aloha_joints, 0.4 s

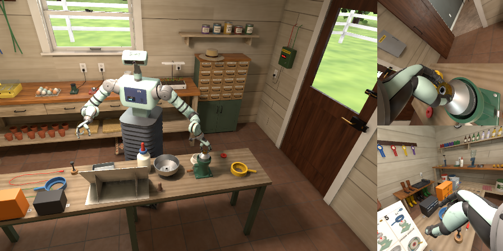R joints 22 42 -21 128 37 -95 140, 499 -214 340, 59 50 -63, 65 -76 0, 37, tips 13 5 105, 13 73 106, 5 37 62. L joints -9 48 24 105 54 -117 107, 297 623 223, -1 2 -100, -14 -99 -1, 29, tips 14 -18 104, 17 -59 105, 4 -60 105. Torso joints 363. Base. Camera 1594 705 1274, -83 -14 -54, -20 98 5
[-0.156, 0.840, 0.411, 1.831, 0.942, -2.047, 1.867, 0.35, 0.014, -0.018, 0.104, 0.017, -0.059, 0.105, 0.004, -0.060, 0.105, 0.381, 0.734, -0.370, 2.229, 0.649, -1.659, 2.441, 0.45, 0.013, 0.005, 0.105, 0.013, 0.073, 0.106, 0.005, 0.037, 0.062, 0.363, 0.000, 0.000, 0.000]

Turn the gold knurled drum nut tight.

[-0.428, 0.975, 0.508, 1.802, 1.150, -1.307, 0.864, 0.17, 0.013, -0.039, 0.098, 0.017, -0.046, 0.102, 0.004, -0.051, 0.103, 0.384, 0.732, -0.371, 2.226, 0.648, -1.661, 2.441, 0.46, 0.013, 0.006, 0.105, 0.013, 0.073, 0.106, 0.005, 0.037, 0.062, 0.363, 0.000, 0.000, 0.000]
